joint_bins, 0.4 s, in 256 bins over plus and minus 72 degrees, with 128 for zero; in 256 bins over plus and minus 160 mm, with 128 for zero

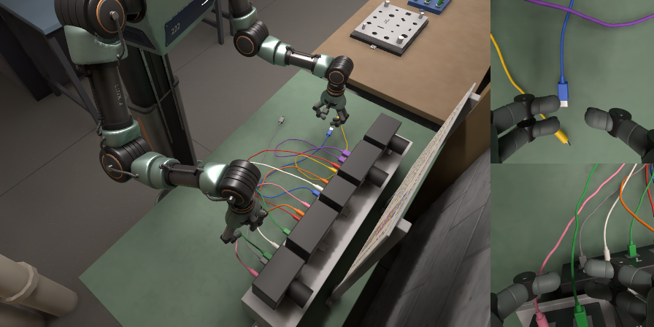R joints 7 22 104 23 -109 -63, 451 -343 190, 3 -1 -100, 37 93 0, 21, tips 0 -20 129, 12 19 130, -12 19 131. L joints 14 -1 77 -2 -89 -6, 504 236 70, 4 2 -100, -99 11 -4, 22, tips 0 20 130, 12 -19 131, -12 -19 131. Torso joints 882. Base. Camera 612 -620 954, -28 50 -82, 89 46 -2

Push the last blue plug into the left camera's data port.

101 120 156 120 126 161 42 128 128 128 128 128 128 128 128 128 135 127 110 126 138 135 45 128 128 128 128 128 128 128 128 128 128 128 128 128
